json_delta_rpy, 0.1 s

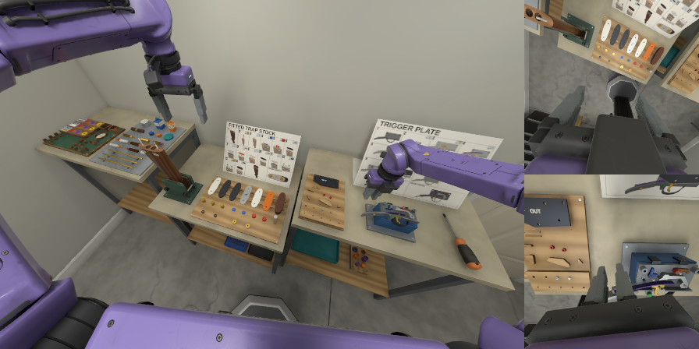R 533 -366 967, -1 -1 -100, -2 -100 1, 18. L 545 263 1257, 0 0 -100, 0 -100 0, 94. Base. Camera 127 7 1529, 64 6 -77, 9 -100 0

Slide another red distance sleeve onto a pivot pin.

{"right": {"position": {"x": 6.6, "y": 21.5, "z": -9.6}, "rotation": {"roll": 0.1, "pitch": -0.2, "yaw": 8.7}}}
